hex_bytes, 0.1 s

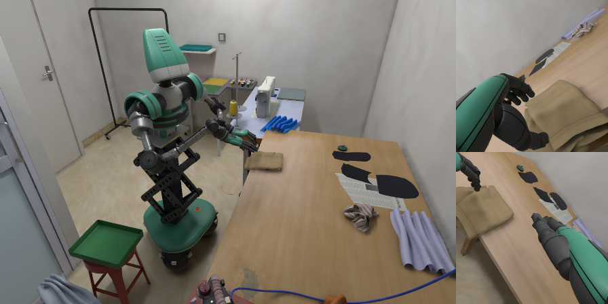R 37 746 1239, 9 100 2, 98 -10 20, 30, tips 55 104 74, 27 143 97, 5 153 102, -18 145 98, -40 123 85. L 117 831 1473, 47 87 -15, -83 50 24, 64, tips 15 -7 124, 21 -87 125, 4 -86 126, -12 -87 121, -27 -89 109. Base. Camera 1731, -1 51 86, 100 1 0

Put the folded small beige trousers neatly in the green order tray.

800800800800800800B1C80080080080080080080080080080080080080080080080981080781D7FD80538E8008458008007C08008007BA8008007C18007FF7CD7ED800800800
